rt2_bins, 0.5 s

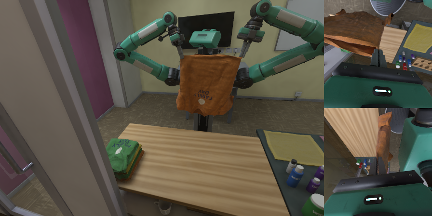R 268 -139 1288, 16 34 -93, -99 -1 -17, 4. L 267 180 1291, 18 -24 -95, 5 97 -24, 2. Base. Camera 1184 15 1458, -83 -28 -48, -28 96 -7

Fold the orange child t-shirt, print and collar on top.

0 127 127 63 128 128 128 246 128 128 63 128 129 128 255 128 128 128
